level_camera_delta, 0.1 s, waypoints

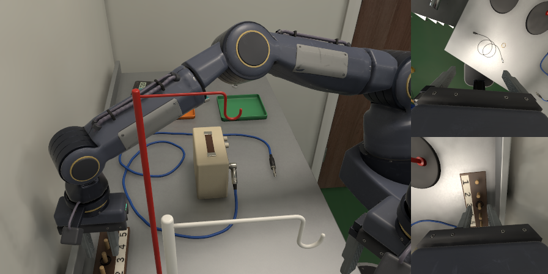R -191 571 424, 0 100 0, -100 0 -9, 34. L 219 414 233, 0 100 0, -59 0 81, 110. Base. Camera 623, 0 60 80, 100 0 0

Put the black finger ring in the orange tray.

R498516500500501500500 L500500500500500500500 B500500501
